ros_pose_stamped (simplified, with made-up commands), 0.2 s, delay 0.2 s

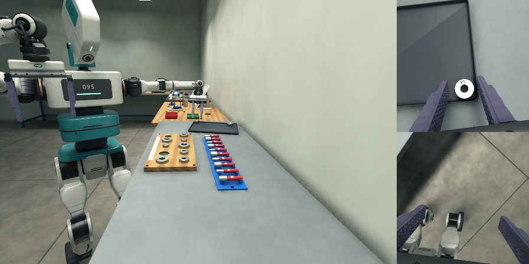R 420 -160 226, 0 0 -100, 0 -100 0, 128. L 44 698 53, 39 -32 -87, -64 -77 0, 49. Base. Camera 1215 -134 367, -78 56 -29, 58 81 2
right_pose: {position: {x: 0.4202, y: -0.1602, z: 0.2256}, orientation: {x: 1.000, y: 0.000, z: 0.000, w: 0.000}}
right_gripper: {position: 0.1280}
left_pose: {position: {x: 0.0438, y: 0.6981, z: 0.0532}, orientation: {x: 0.908, y: -0.329, z: 0.244, w: 0.087}}
left_gripper: {position: 0.0493}
base: {forward: 0.0000, left: 0.0000, turn_left: 0.000}

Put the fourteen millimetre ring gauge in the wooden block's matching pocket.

right_pose: {position: {x: 0.4204, y: -0.1601, z: 0.2255}, orientation: {x: 1.000, y: 0.000, z: 0.000, w: 0.000}}
left_pose: {position: {x: 0.0437, y: 0.6975, z: 0.0330}, orientation: {x: 0.908, y: -0.329, z: 0.243, w: 0.087}}
